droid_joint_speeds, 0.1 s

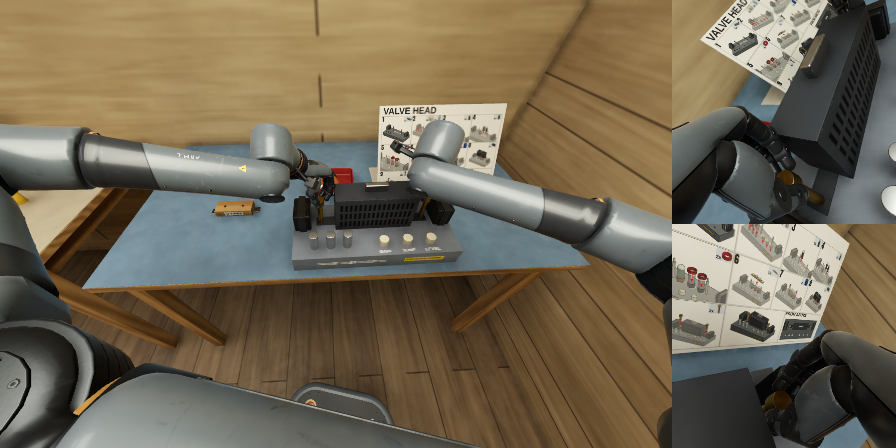R joints 70 53 -70 107 47 -94 103, 633 -147 949, 1 0 -100, 81 -59 1, 20, tips 19 30 123, 25 65 125, 6 69 126, -13 42 57. L joints 88 81 -96 127 59 -43 56, 561 139 947, 1 0 -100, -90 43 -1, 18, tips 24 -28 123, 25 -62 124, 6 -64 123, -13 -42 57. Torso joints 605. Camera 128 15 1357, 65 12 -75, 19 -98 0

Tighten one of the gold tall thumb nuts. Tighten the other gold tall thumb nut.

[0.02, -0.01, 0.02, 0.00, 0.02, -0.03, -0.01, 0.76, -0.003, -0.024, -0.003, 0.002, 0.033, -0.002, 0.000, 0.016, -0.005, -0.001, -0.007, 0.014, 0.03, 0.01, 0.02, 0.00, 0.07, -0.02, -0.04, 0.77, -0.001, 0.014, -0.004, 0.001, -0.017, 0.000, 0.000, -0.014, -0.001, 0.000, 0.000, 0.000, 0.000]
